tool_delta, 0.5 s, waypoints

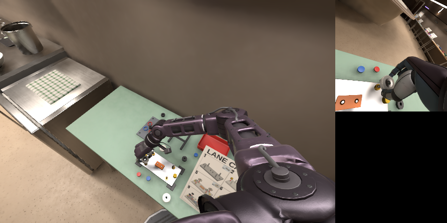R -107 683 262, 0 100 0, -90 0 -43, 18, tips 12 18 104, 14 59 105, 5 37 53, -9 36 47, -18 35 43. Base. Camera 758, 0 78 62, 100 0 0

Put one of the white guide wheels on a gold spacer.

R500502504500500499485t502514497i501486496m500500501r500500500l500500500 B500500500
